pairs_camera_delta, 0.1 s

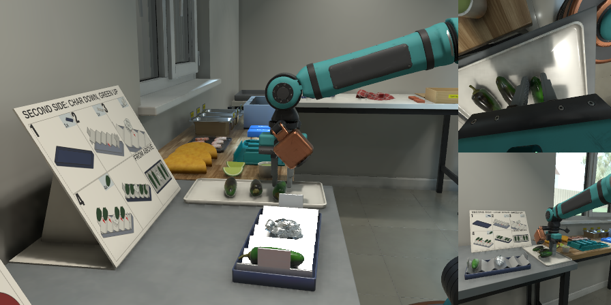R 131 73 1111, 1 97 23, 97 5 -24, 24. Camera 359, -1 -97 -23

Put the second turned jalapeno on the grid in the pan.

position x=+1 y=-2 z=-1 grip=-5
